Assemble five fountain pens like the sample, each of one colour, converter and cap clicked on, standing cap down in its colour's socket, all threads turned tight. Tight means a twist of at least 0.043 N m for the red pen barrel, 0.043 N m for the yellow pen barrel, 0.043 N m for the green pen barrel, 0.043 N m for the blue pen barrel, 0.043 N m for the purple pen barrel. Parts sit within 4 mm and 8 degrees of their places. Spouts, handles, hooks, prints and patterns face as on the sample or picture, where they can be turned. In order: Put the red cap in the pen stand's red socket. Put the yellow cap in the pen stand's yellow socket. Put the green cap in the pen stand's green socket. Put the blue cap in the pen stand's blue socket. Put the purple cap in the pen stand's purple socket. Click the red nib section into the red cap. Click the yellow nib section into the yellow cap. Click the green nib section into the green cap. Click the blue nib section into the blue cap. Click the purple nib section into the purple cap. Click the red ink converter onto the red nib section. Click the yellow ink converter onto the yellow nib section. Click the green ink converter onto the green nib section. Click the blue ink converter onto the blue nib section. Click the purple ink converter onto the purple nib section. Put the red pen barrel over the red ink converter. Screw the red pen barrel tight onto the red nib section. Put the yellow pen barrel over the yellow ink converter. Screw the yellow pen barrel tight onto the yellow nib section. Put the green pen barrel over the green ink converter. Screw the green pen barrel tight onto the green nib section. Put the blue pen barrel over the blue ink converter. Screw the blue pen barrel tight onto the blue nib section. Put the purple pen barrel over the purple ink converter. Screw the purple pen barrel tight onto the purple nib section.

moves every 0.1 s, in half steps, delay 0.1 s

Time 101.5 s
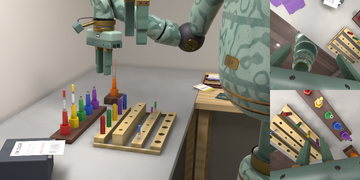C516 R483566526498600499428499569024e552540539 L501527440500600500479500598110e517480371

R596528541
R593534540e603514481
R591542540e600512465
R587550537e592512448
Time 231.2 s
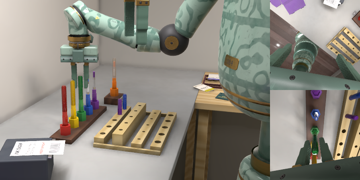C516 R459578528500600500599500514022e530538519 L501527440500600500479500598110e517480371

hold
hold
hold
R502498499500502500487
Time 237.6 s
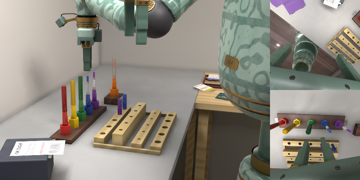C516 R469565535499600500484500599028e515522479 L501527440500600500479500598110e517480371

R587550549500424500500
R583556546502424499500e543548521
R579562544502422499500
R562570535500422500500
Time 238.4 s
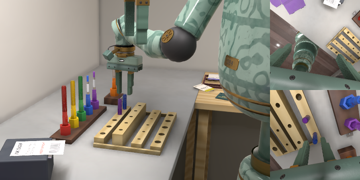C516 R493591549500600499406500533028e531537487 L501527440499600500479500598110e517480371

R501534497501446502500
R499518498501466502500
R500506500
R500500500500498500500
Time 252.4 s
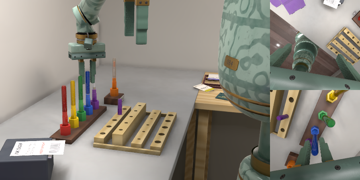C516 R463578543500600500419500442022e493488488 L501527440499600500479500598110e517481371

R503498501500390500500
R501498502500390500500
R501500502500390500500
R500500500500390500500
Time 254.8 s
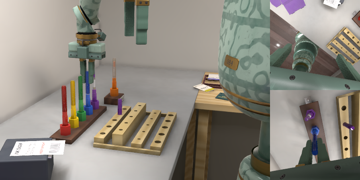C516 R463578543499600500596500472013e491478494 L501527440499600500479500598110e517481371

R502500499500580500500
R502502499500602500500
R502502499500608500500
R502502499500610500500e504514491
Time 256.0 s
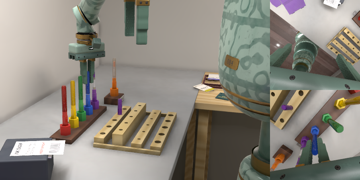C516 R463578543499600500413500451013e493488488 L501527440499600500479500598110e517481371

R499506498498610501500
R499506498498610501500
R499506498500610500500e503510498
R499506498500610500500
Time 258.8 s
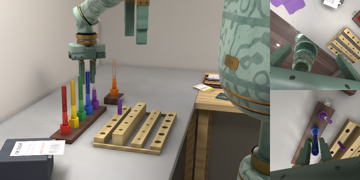C516 R463578543499600500586500552022e497496485 L501527440499600500479500598110e517481371

R500498500500398500500
R502498499500392500500
R502498499500390500500
R500500500500390500500e496488505
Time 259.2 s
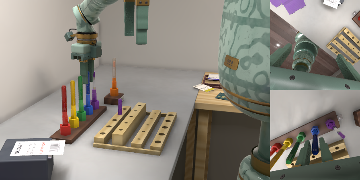C516 R463578543499600500525500597022e496494485 L501527440499600500479500598110e517481371

R500500500500390500500
R499498498500390500500
R502500499502390499500
R502500499500390500500e495486503
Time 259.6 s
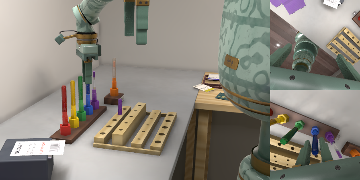C516 R463578543499600500455500589022e495492486 L501527440500600500479500598110e517481371

R502498499500390500500
R500498500500390500500
R502500499500390500500
R502500499500390500500e496486505
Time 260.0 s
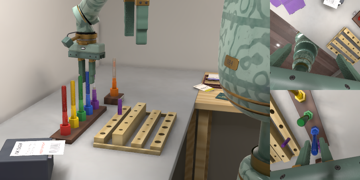C516 R463578543499600500404499529022e494490487 L501527440499600500479500598110e517481371

R503498501500390500500
R502498499500390500500
R501498502500390500500
R500498500500390500500e495484508
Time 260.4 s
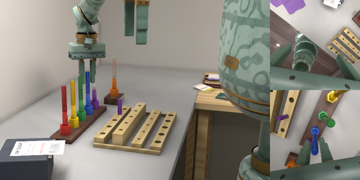C516 R463578543500600500419500441022e493487488 L501527440500600500479500598110e517481371

R503500501501392502500
R503500501500392500500
R501498502500390500500
R500498500500390500500e494480513
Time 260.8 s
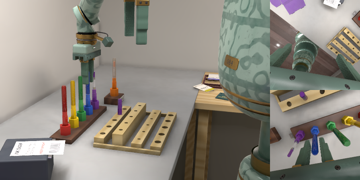C516 R463578543499600500487500401022e492484490 L501527440500600500479500598110e517481371

R502500499500390500500
R503498501500390500500
R501498502500390500500
R500498500500390500500
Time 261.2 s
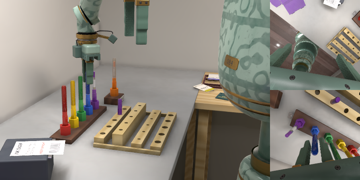C516 R463578543499600500563501422022e491480492 L501527440500600500479500598110e517481371

R500500500500398500500
R500500500500414500500
R500498500500442500500
R503498501500472500500
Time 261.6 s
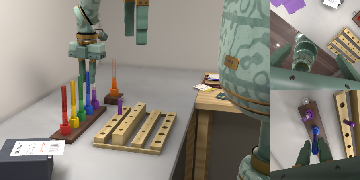C516 R463578543499600500596501474022e491477494 L501527440500600500479500598110e517481371

hold
hold
hold
R500500500500502500488
hold
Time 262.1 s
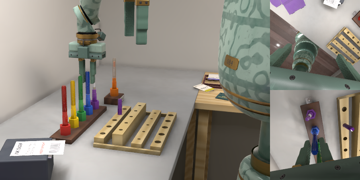C516 R463578543499600500597501477019e491477494 L501527440500600500479500598110e517481371

R500500500500500500496
hold
R500500500500508500500
R500500500500524500500
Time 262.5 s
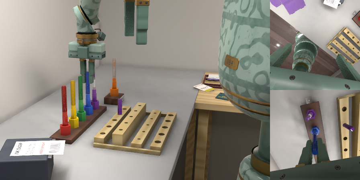C516 R463578543500600500597501474013e491477494 L501527440499600500479500598110e517481371

R502500499500550500500e501504497
R502500499500582500500
R502502499500602500500
R502502499500608500500
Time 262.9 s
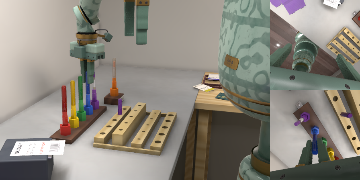C516 R463578543500600500570500428013e491480493 L501527440499600500479500598110e517481371

R502502499500610500500
R502504499500610500500
R502504499500610500500e504516491
R501504497500610500500
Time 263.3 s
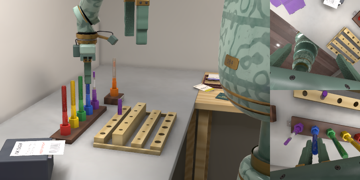C516 R463578543499600500506500400013e492483490 L501527440499600500479500598110e517481371

R499506498500610500500
R499506498500610500500
R499508498500610500500
R500508500500608500500e503514498
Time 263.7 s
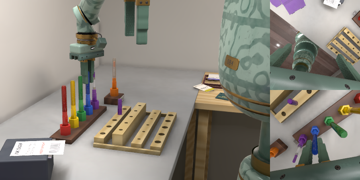C516 R463578543500600500424500435013e493487488 L501527440499600500479500598110e517481371

R500508500498608501500e503510498
R500508500500610500500e505514497
R499508498500610500500e506516494
R499508498500610500500
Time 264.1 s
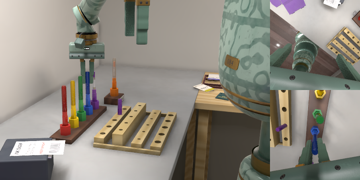C516 R463578543500600500400500510013e494489487 L501527440499600500479500598110e517481371

R500508500500610500500
R500506500500610500500
R500506500500610500500
R500506500500610500500e503510501
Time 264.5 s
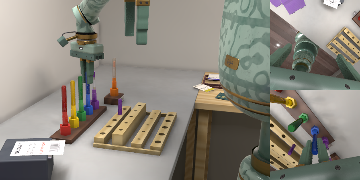C516 R463578543500600500439499579013e495492486 L501527440499600500479500598110e517481371

R500506500500610500500
R500506500498610501500
R500506500498610501500
R500506500500608500500e503510498
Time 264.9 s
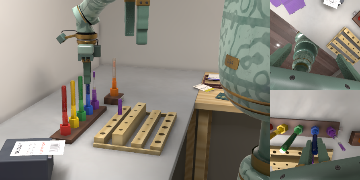C516 R463578543499600500516500599013e496494486 L501527440499600500479500598110e517481371

R500506500500610500500
R500506500500610500500
R500506500500600500500
R500506500500586500500e503506498
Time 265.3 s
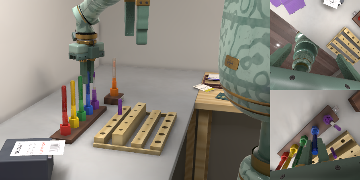C516 R463578543500600500581500558013e497496485 L501527440499600500479500598110e517481371

R500506500501560502500
R500506500500528500500
hold
hold
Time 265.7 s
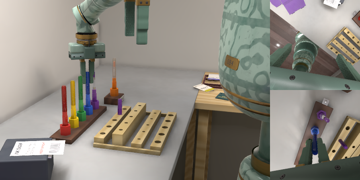C516 R463578543500600500594500534013e497496485 L501527440499600500479500598110e517481371

hold
R500506500501498502510
R500506500501498502509
hold
hold
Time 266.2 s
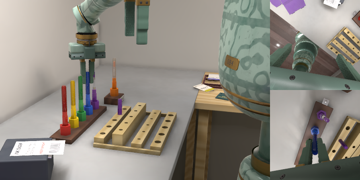C516 R463578543499600501594500534013e497496485 L501527440499600500479500598110e517481371

hold
hold
R502496499500492500500
R502492499500476500500
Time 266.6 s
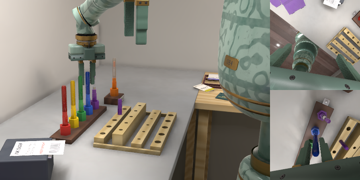C516 R463579543499600500594500534022e497497485 L501527440500600500479500598110e517481371

R500492500500450500500
R500496500500418500500
R500498500500398500500e494486506
R500498500500392500500
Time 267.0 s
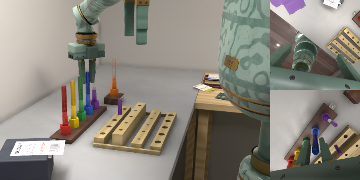C516 R463578543499600500575500566022e496496485 L501527440499600500479500598110e517481371

R500498500500390500500
R502500499500390500500
R502498499500390500500
R502498499500390500500e493486504
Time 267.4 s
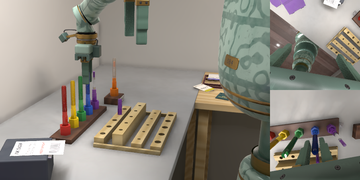C516 R463578543499600500495500600022e496493486 L501527440500600500479500598110e517481371

R500500500500390500500
R500500500500390500500
R502498499502390499500
R502498499502390499500e497486502
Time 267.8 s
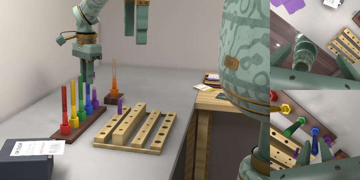C516 R463578543499600500423500564022e494491486 L501527440499600500479500598110e517481371

R502500499500390500500
R503500501500390500500
R503500501500390500500
R502498499500390500500e493484509
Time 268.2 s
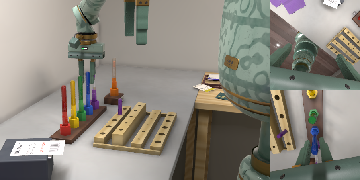C516 R463578543499600500400499499022e494489487 L501527440499600500479500598110e517481371

R502498499500390500500
R500498500500392500500
R501500502500392500500
R501498502500390500500
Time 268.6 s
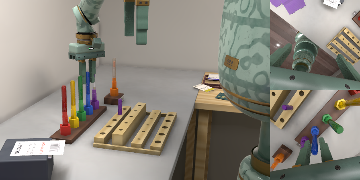C516 R463578543500600500440500420022e493485489 L501527440500600500479500598110e517481371

R502498499500390500500e494480510
R502500499500390500500
R501498502500390500500
R501498502500390500500
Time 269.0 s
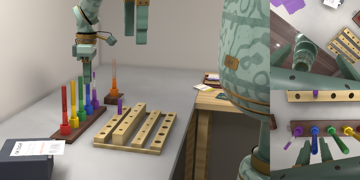C516 R463578543500600500517500401022e492481491 L501527440499600500479500598110e517481371

R500498500500390500500
R500500500500390500500
R503500501500398500500e495478519
R501498502500414500500
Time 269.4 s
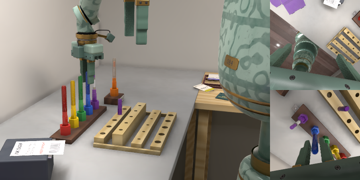C516 R463578543499600500577501437022e491479493 L501527440500600500479500598110e517481371

R500498500500442500500
R500498500500472500500
hold
hold
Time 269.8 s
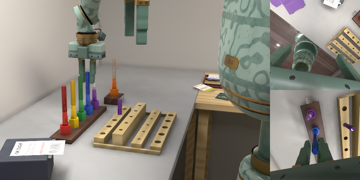C516 R463578543499600500597501477022e490476495 L501527440500600500479500598110e517481371

R502500499
R502500499500502500488
hold
hold
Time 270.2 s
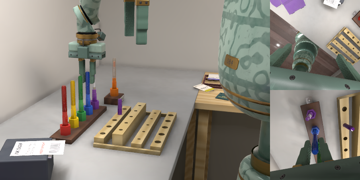C516 R463578543499600500597501476013e490476495 L501527440500600500479500598110e517481371

R500500500500500500496
R500500500500508500496
R500500500500522500504
R500500500500550500500
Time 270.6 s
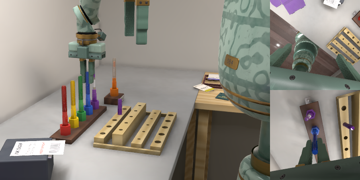C516 R463578543499600500596501472013e490476495 L501527440499600500479500598110e517481371

R502500499500582500500
R502502499500602500500
R502502499500608500500
R502502499500610500500
